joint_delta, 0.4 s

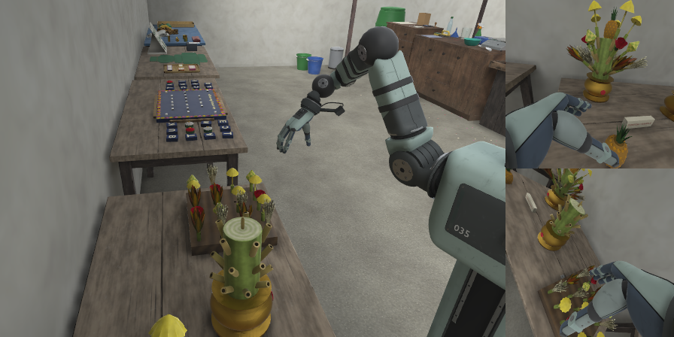R joints 168 23 -107 111 -73 -33 -55, 182 -545 1047, 0 0 -100, 100 0 0, 81, tips 13 -10 103, 18 89 104, 3 90 105, -11 90 102. L joints 92 53 45 78 -20 -31 -25, 561 210 843, -15 -84 -53, -98 17 0, 81, tips 13 9 104, 18 -84 106, 3 -88 105, -11 -88 102. Torso joints 685. Base. Camera 846 237 1513, -48 -74 -47, -85 53 3

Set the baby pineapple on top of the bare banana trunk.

L268471626323337421582500t500500500i500496499m500500500r500500500 B500500500
